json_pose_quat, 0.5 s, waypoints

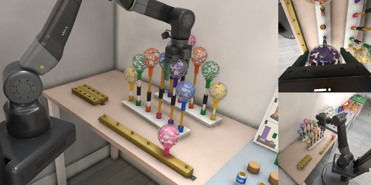R 466 -417 269, -1 0 -100, 90 -43 -1, 101. Base. Camera -518 -669 661, 83 35 -43, 41 -91 4
{"arm": {"position": [0.466, -0.417, 0.269], "rotation": [0.001, -0.845, -0.535, 0.003], "gripper": 0.101}, "base": [0.000, 0.000, 0.000]}

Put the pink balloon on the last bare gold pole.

{"arm": {"position": [0.466, -0.417, 0.304], "rotation": [0.001, -0.845, -0.534, 0.003]}}
